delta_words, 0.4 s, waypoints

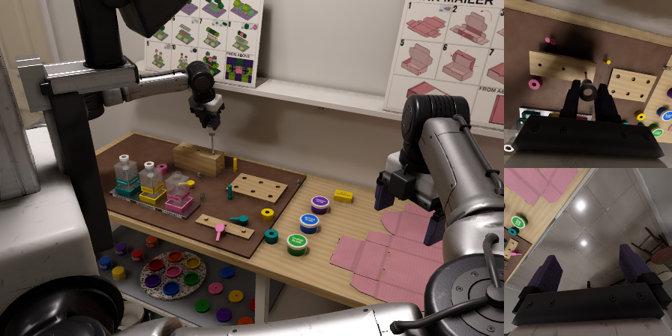R 262 401 528, 0 100 0, 50 0 -87, 94. L -126 527 1184, 13 95 27, 91 0 -42, 27. Base. Camera 728, 0 51 86, 100 -1 0

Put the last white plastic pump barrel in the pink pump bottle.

R right 0 L left 53 up 44 near 132 close 5 B500500500
